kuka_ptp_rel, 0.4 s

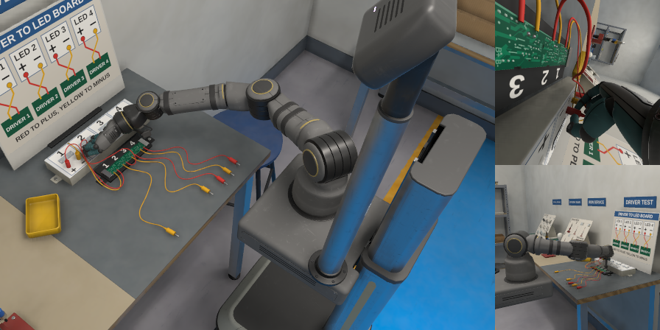R joints 29 98 79 65 -22 27 -142, 666 221 50, 77 35 -53, -34 93 11, 2, tips 13 27 91, 16 47 93, 6 37 56. Torso joints 540. Base. Camera -154 730 1117, 32 -54 -78, -81 -58 7

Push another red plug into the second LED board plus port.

GRIP(10.2)
SET_thumb({thumb_x -0.8, thumb_y -5.2, thumb_z 1.0})
SET_index({index_x -1.2, index_y 9.1, index_z 0.3})
SET_middle({middle_x -1.0, middle_y -0.2, middle_z 3.3})
